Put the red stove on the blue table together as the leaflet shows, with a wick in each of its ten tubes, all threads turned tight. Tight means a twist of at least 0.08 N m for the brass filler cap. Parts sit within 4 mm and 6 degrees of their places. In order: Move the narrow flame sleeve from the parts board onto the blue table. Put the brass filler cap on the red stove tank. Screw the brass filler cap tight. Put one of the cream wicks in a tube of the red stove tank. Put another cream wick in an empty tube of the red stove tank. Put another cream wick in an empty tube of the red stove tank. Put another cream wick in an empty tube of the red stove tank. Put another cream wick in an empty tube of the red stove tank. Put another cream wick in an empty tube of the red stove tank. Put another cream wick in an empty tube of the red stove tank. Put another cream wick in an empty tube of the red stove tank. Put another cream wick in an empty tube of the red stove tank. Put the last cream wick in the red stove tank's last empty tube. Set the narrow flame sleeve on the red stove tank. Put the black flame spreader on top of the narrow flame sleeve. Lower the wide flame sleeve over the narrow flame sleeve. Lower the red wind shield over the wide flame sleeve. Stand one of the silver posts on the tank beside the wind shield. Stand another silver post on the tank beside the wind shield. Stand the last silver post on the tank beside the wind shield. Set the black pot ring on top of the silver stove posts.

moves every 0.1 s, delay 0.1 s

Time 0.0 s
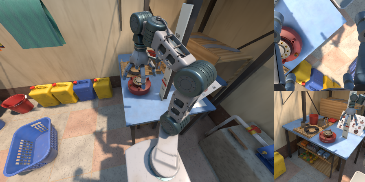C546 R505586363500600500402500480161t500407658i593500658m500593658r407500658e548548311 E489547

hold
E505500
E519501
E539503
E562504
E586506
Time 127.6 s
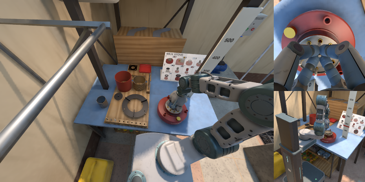C552 R569655335500600500487500599003t500490657i511500657m500511658r489500657e584547279 E507553

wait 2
R499503500
R499506500
R499508500
R499510500
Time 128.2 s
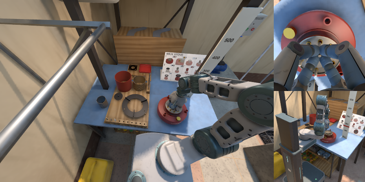C552 R568656335501600500487500599003t500490657i511500657m500511658r489500657e583547280 E507553

R500515500e499505510
R501519500e498506511
R501518499
R500513500t500505498i492500496m500490495r508500496
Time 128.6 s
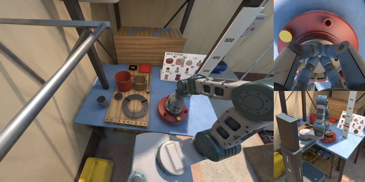C552 R568662335501600500487500599003t500490657i511500657m500511658r489500657e582548284 E507553

R500506500t500502500i498500499m500497499r502500499
Rt500499500i501500500m500501500r499500500
Rt500497500i503500500m500504500r497500500
Rt500494499i505500499m500505499r495500499
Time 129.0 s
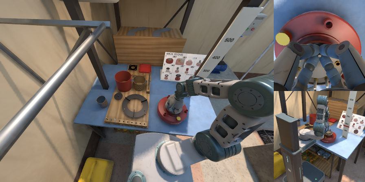C552 R568665335501600500487500599005t500489658i512500658m500512658r488500658e582549286 E507553

Rt500492499i507500499m500507499r493500499
Rt500495500i505500500m500504500r495500500
hold
hold
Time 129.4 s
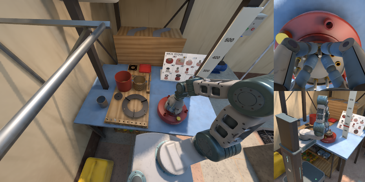C552 R569665335501600500487500599018t500482657i518500657m500519657r482500657e582549286 E507553

R500498500
R500493500
R498486500
R493475500500499500500
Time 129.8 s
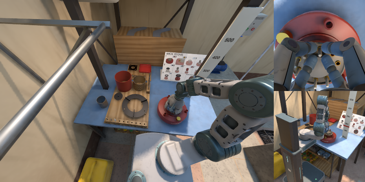C552 R569664335501600500487500599019t500481658i519500657m500519658r481500657e582548285 E507553

R485467498500498500500
R469471496499496500500
R453480494499494500500
R441493493499492500500
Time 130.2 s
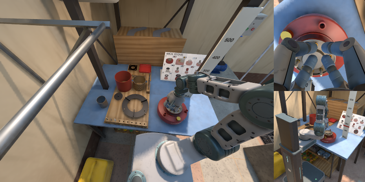C552 R562653334500600500484500599019t500481658i519500657m500519658r481500657e583547279 E507553

R435502491500491500500
R433507491500491501500
R433507491499490501500
R434507491499490501500
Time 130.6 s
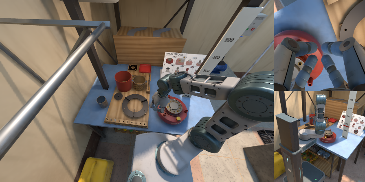C552 R536652330501600500472500596019t500481658i519500657m500519658r481500657e576547286 E507553

R434507491500491501500e460508522
R433507492500491501500
R434507491500491501500
R433508492500491501500
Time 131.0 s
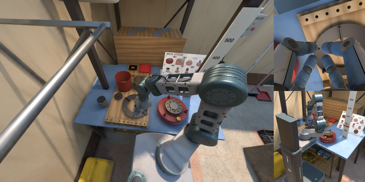C552 R508655326501600499459501591019t500481658i519500657m500519658r481500657e559550296 E507553

R434508492500491501500
R434508491501491501500
R435511492501491501500
R442521493500492501500
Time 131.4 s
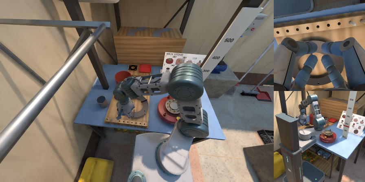C552 R480658322501600500448501585019t500481658i519500657m500519658r481500657e537556303 E507553

R452531494500493501500
R469539496e464526505
R484541498500498501500
R496533500
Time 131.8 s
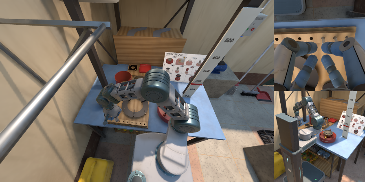C552 R459670319501600500440501580019t500481658i519500657m500519658r481500657e517565306 E507553

R500521502
R501510501
hold
hold
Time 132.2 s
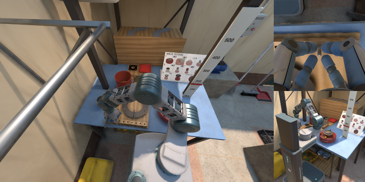C552 R458680319501600499439501580019t500481658i519500657m500519658r481500657e513570307 E507553

hold
R500500500500498501500t500505500i496500500m500495500r504500500
hold
Rt500505500i495500500m500494500r505500500
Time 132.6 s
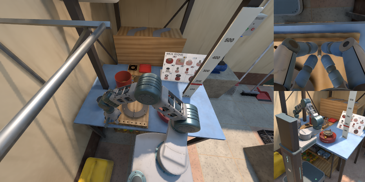C552 R458680319500600499438500579014t500484658i517500657m500517658r483500657e513570307 E507553

R501500500500501500500t500505500i495500500m500494500r505500500
Rt500505500i495500500m500494500r505500500
R500499500500499500500t500506500i495500500m500494500r505500500
R500493500500499500500t500500499i495500500m500499499r501500500
